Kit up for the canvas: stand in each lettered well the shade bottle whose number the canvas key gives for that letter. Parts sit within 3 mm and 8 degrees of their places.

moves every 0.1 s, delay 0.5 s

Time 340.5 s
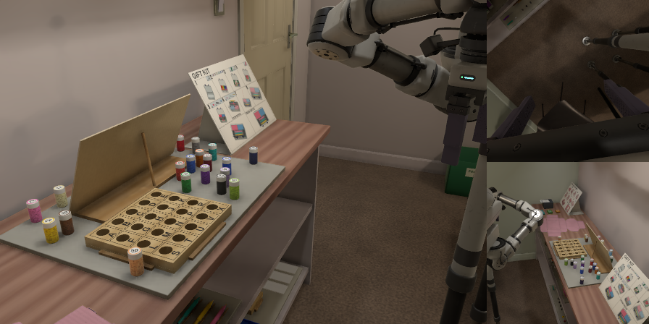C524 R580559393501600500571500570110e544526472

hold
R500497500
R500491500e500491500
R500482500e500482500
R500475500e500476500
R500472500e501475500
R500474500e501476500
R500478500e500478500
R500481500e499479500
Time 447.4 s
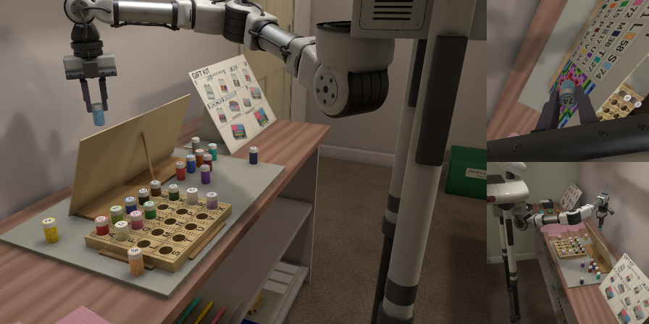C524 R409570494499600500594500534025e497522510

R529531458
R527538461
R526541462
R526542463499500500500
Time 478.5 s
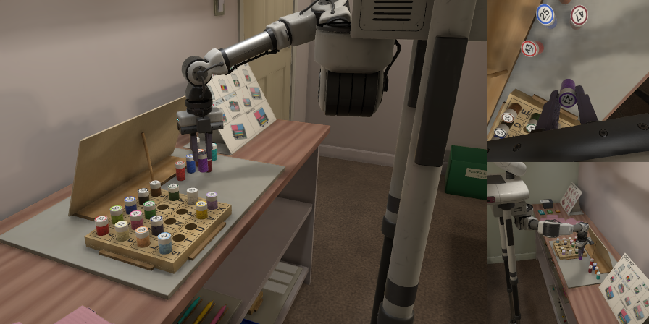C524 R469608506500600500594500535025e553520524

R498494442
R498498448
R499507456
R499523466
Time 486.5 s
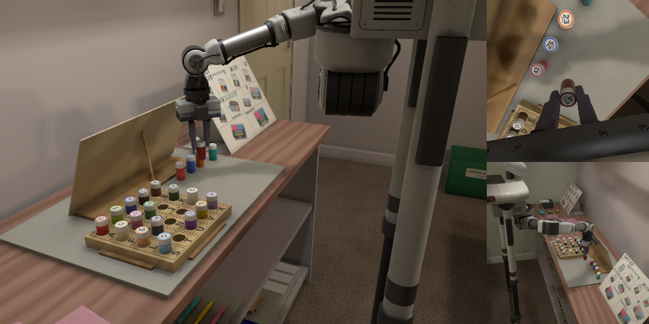C524 R467602513500600501594500535025e553519523

R493498452
R495507461
R496523469
R497536476
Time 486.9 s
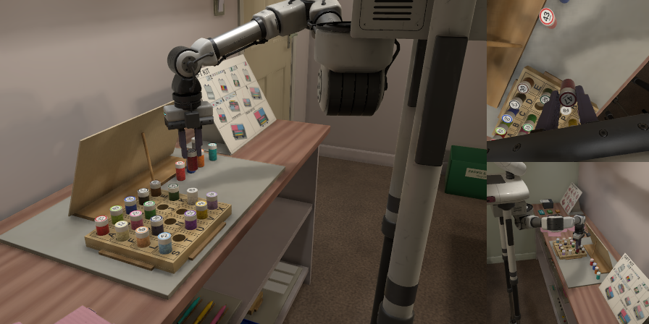C524 R464600492500600501594499535025e543516523

R498534486
R500523495
R500511499
hold
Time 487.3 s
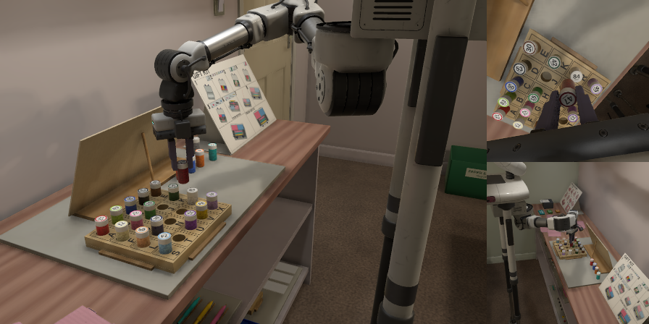C524 R461599469500600501594500535025e531519522

hold
hold
hold
hold
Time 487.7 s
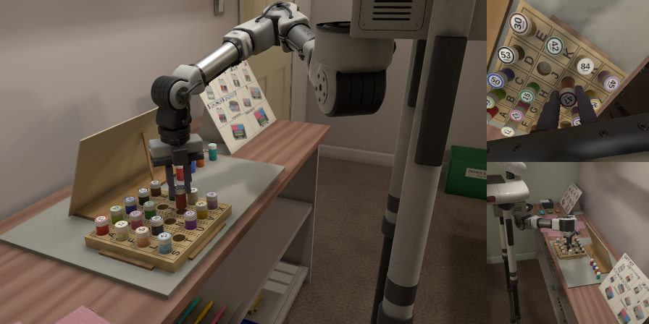C524 R460611462500600501594500535025e522525522

R500499501
hold
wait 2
R501502500
R501503500
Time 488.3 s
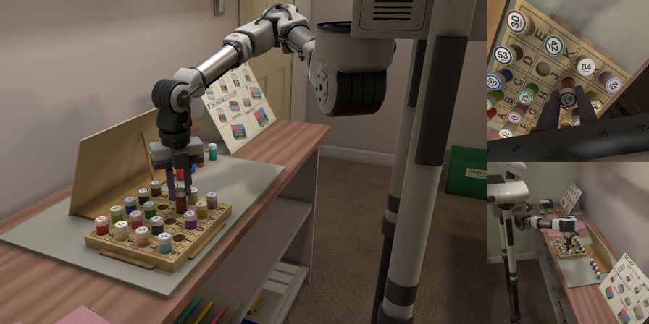C524 R460613462500600501594500535025e522526522

R501505500
R500505499
R500506499
R500505500
R500505500
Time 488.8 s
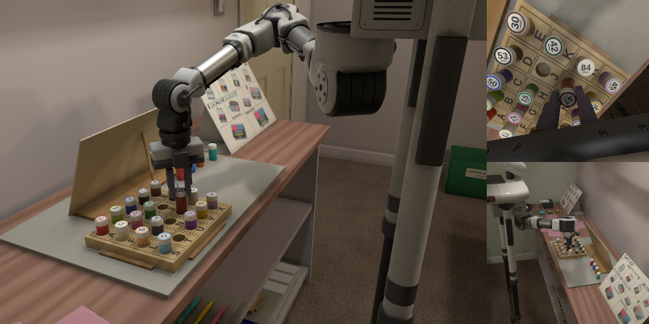C524 R460613463500600501594500535025e522525522

R500505500
R500506500
R500506500
R500504500
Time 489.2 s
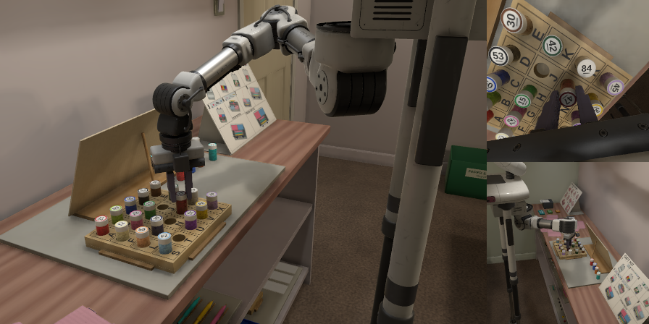C524 R461615462500600501594500535025e521527522

R500503500
R500502500500500500511
hold
hold
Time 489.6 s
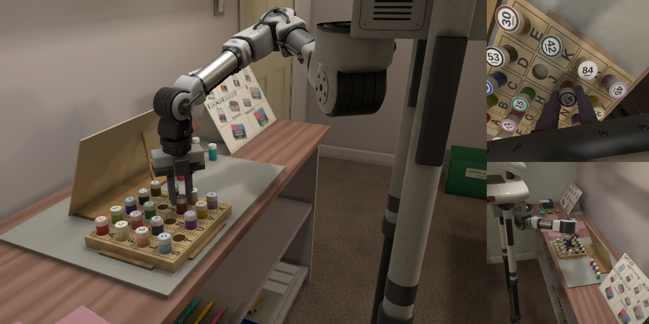C524 R461617462500600501594500535025e521528522

hold
hold
hold
hold
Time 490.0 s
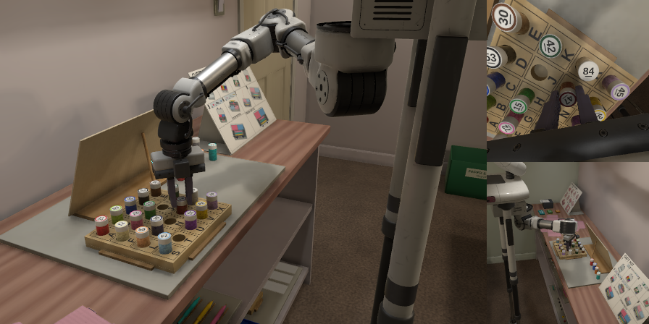C524 R461618462500600500594500535025e521529522

hold
R500489500
R500479501
R501475507500499500500
R502480514500498500500
R503489526501497500500
R504497536501496500500
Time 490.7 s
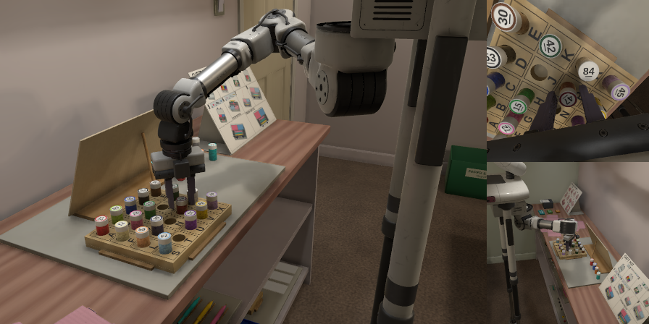C524 R461618462500600500594500535036e521529522

R506502545502494501500
R506503551502493501500
R507504556503493501500
R507504559502493501500
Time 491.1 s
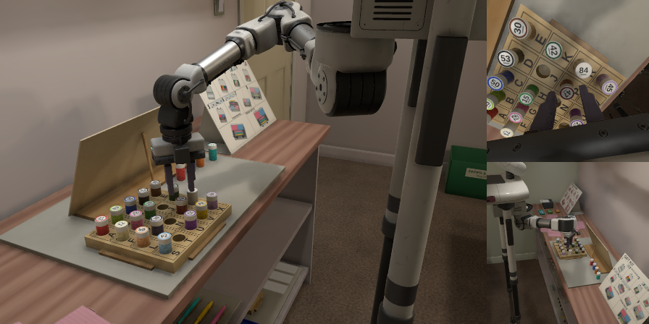C524 R461611464500600501593500536036e525524523

R508504560502492501500
R507503560502492501500
R507503560503492501500
R507503560503492501500
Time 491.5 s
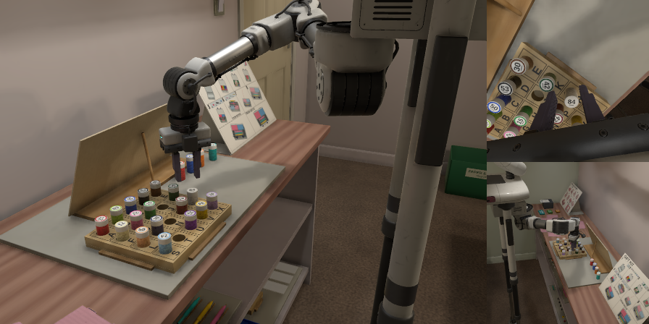C524 R463609479499600502591500542036e538523524

R507503560503492501500
R507503559502493501500e516513501
R507503557502493502500e512514501
R507503554502493502500
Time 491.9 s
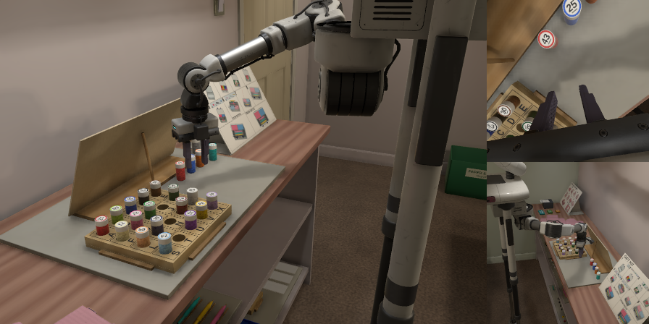C524 R465611503497600505586500551036e551524525

R506503549502493501500
R505502541502495501500
R503501530502496501500
R502500520
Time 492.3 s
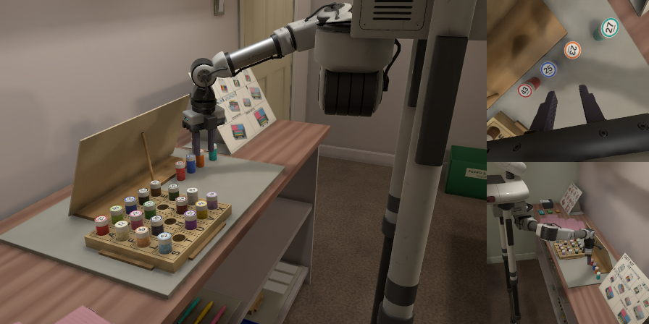C524 R469612531494600508579500561036e558527525

R501500510
R500501503500499500500
hold
hold
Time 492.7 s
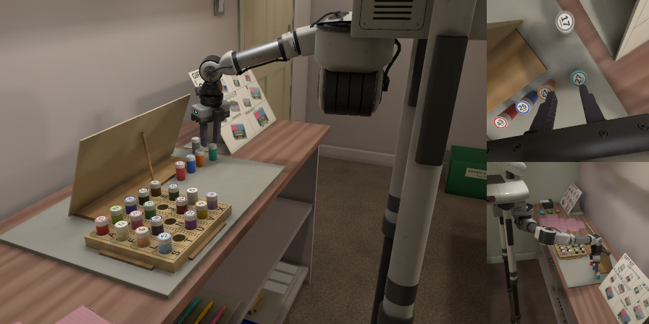C524 R471613551491599509573500568036e561531525

hold
hold
R500505500
R500510500
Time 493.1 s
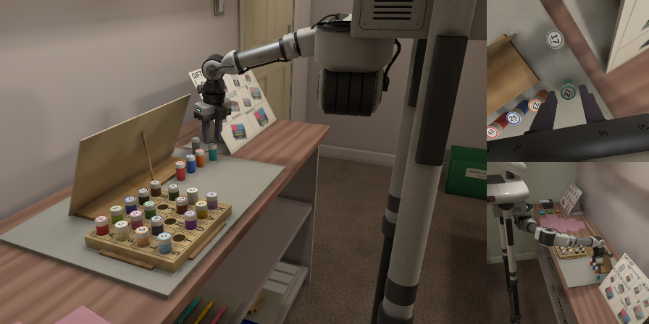C524 R472614556490599510572500570036e561532525

R500515499
R500515499500500500484
R500511500
R500506501
R500502500
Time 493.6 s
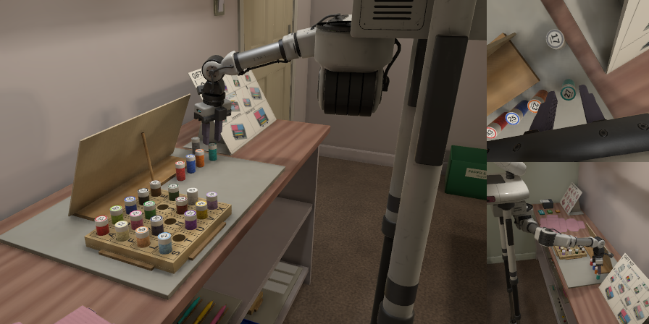C524 R471614556490599510571500570036e561532525

hold
hold
R501502500500501500492
hold
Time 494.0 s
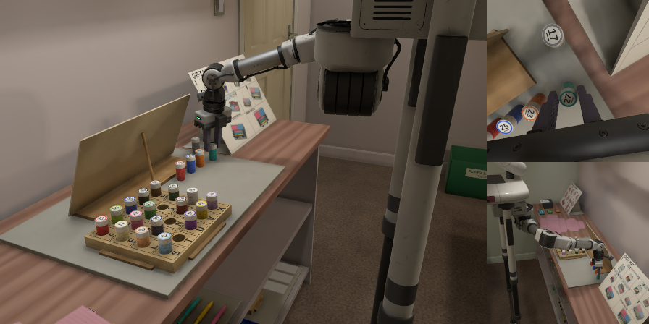C524 R471620556490599510571500570031e560535526

hold
R500492500
R500482499
R500472496
R500469490
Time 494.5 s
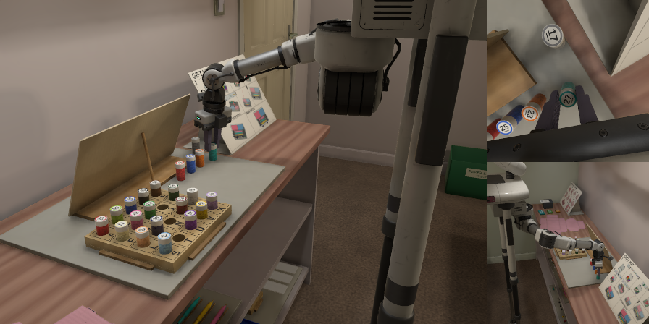C524 R471620556490599510572500570025e560535526

R498470477500502500500
R497473463500503500500
R496480451500504500500
R495487444499505500500
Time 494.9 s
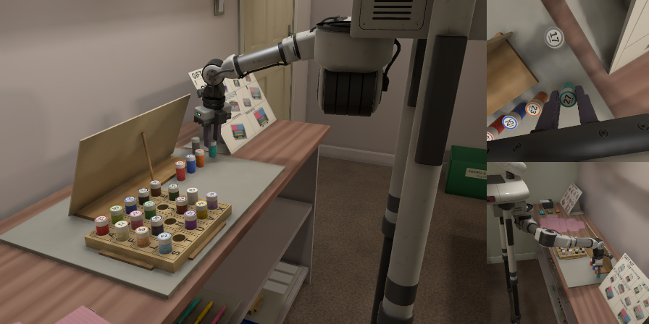C524 R471615556490599510572500569025e561534526

R495494440499505500500
R495497439500505500500
R495498439500505500500
R495498440500505500500
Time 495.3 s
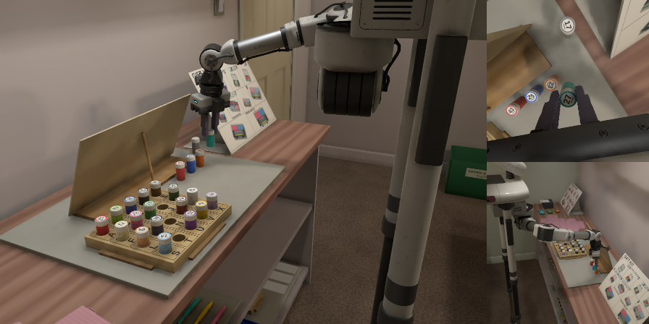C524 R471604545490599511574500567025e563525524

R495499440499505500500e481503503
R495499440499505500500e478513506
R495500440499505500500e471510505
R495500440500505500500e464500502
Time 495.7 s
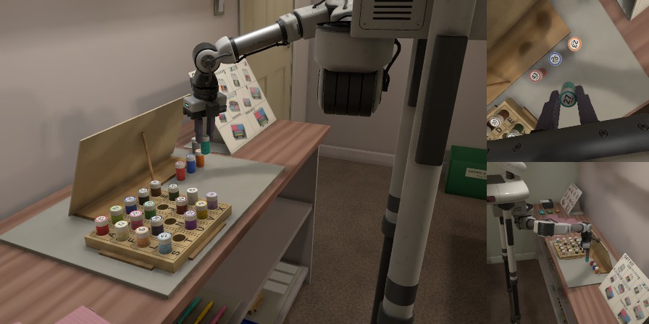C524 R469601521491599512578499562025e561519522

R495499440500505500500
R495499440500505501500
R495498440499505500500
R495498439499505500500
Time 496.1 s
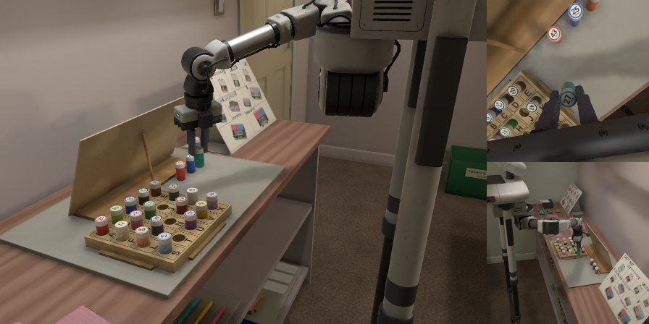C524 R467601496492599512583500556025e554519523

R495497440500505500500
R495498441500505500500
R495503446500504500500
R496510454499504500500
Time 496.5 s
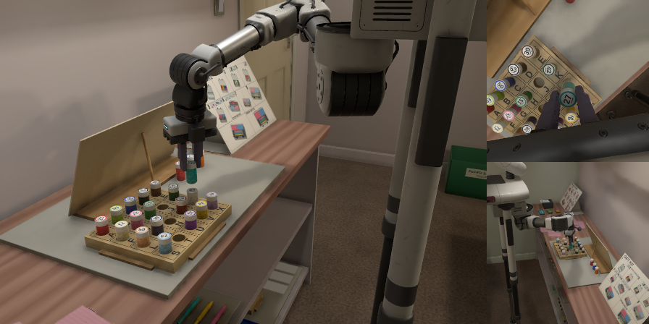C524 R465600472493599513586500550025e537518523

R498522468
R499529481499502501500
R499528492
R499520497500500500500
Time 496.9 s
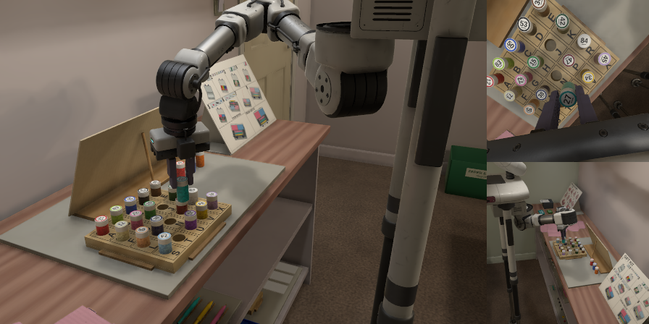C524 R464600447494599513590499544025e513516516

R500510500
hold
hold
R500500500
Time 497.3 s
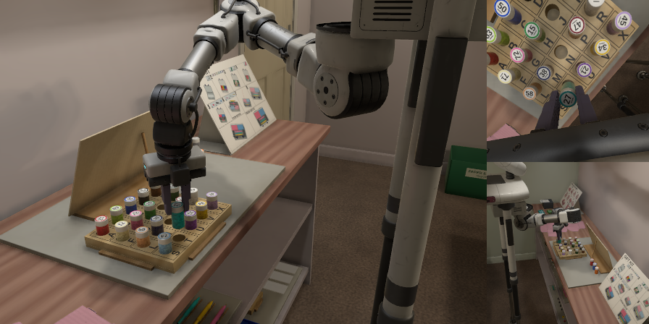C524 R463609436494599513591500541025e496520509

hold
hold
hold
hold
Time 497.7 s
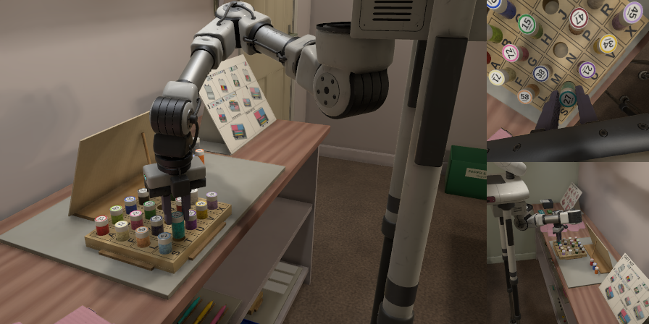C524 R463612435494599513591500541025e494524508

hold
R500502499
R500504499
R500505499
R500505500
R500505500
R500505500
R500505500
R500505500
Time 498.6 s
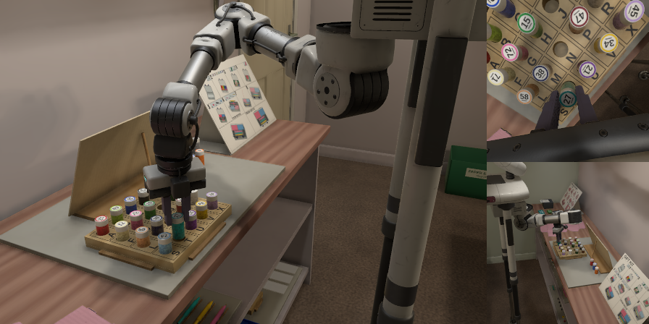C524 R463613435495599513591500541025e493524508

R500505500
R500505500
R500505500
hold
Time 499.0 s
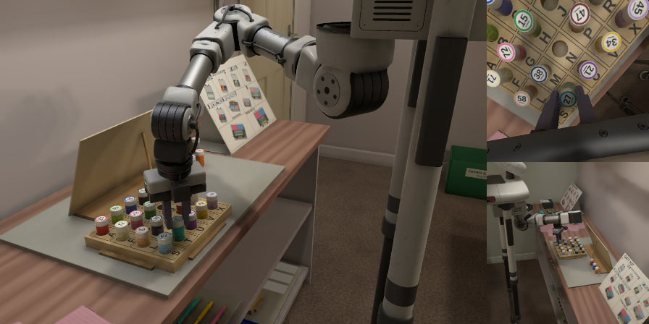C524 R463615435495599513591500541025e493525508

R500502500500500500511
hold
hold
hold
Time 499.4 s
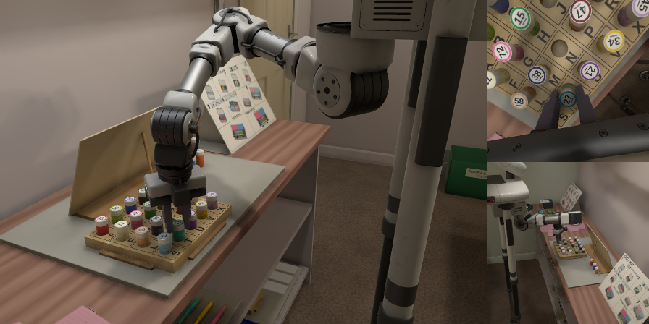C524 R463617435495599513591500541025e492526508

hold
hold
hold
hold
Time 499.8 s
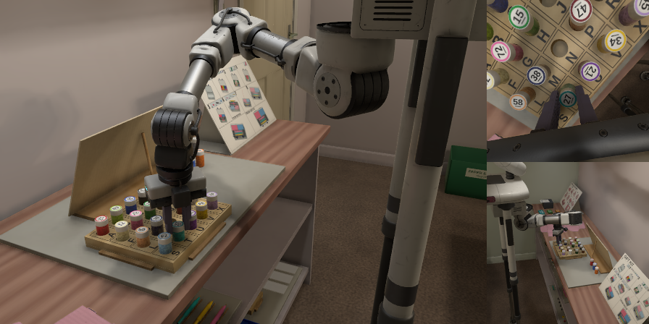C524 R463618435494599513591500541030e492527507

R500490500
R500481501
R500477504
R500482510500499500500
R500489523501497501500
R500495536501496501500
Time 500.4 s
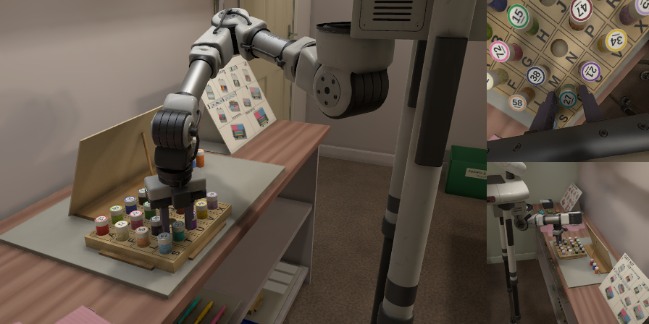C524 R462619435495599513591500541036e492527507

R501499547502495501500
R501500554502493501500
R501501558502493500500
R500502560502493501500
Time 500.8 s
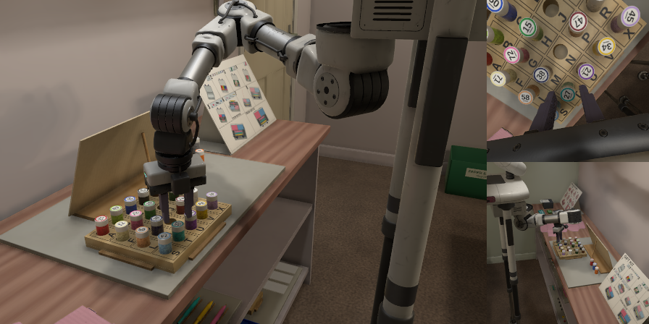C524 R463612436494599513591500541036e496522509

R500502561502493501500e551499513
R500502561502492501500
R500502561502493501500
R500503560502493501500
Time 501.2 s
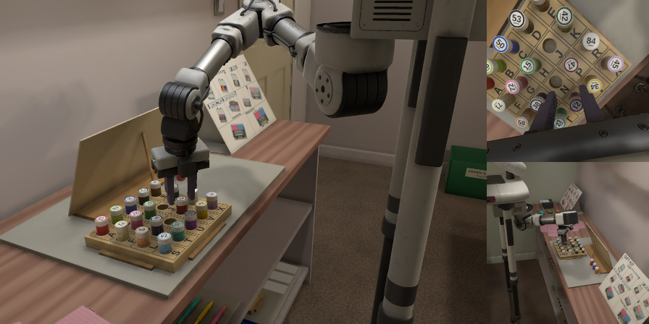C524 R463610454492599515588500548036e512518517

R501503560502493501500
R501503560502492501500
R501503561502492502500
R500503560502493502500
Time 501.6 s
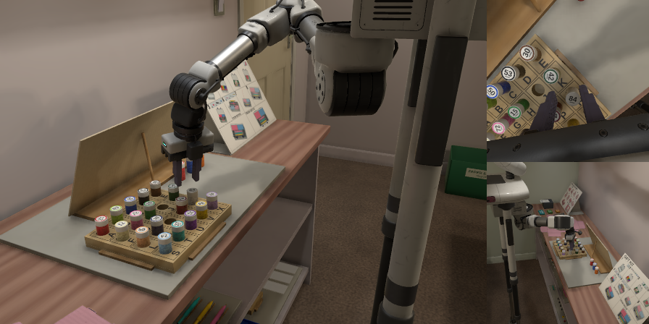C524 R462610479489598516582500557036e533517523

R500503560502493502500
R500503558502493501500
R500503553502493501500
R500502546502494501500
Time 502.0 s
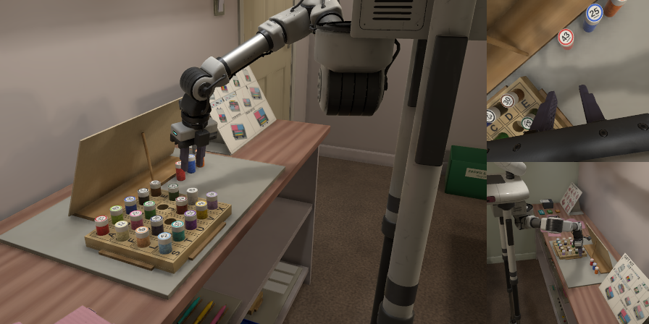C524 R463611504486598517576500565036e548517523

R500501534501496501500
R500501521
R500500510500499500500
hold
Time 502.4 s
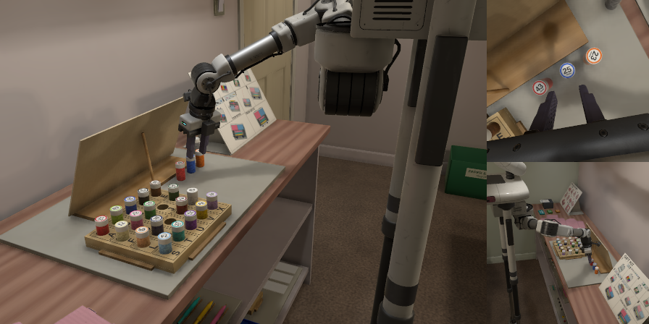C524 R463613528481597517569500572036e556520524

hold
hold
R500506499
R500512499
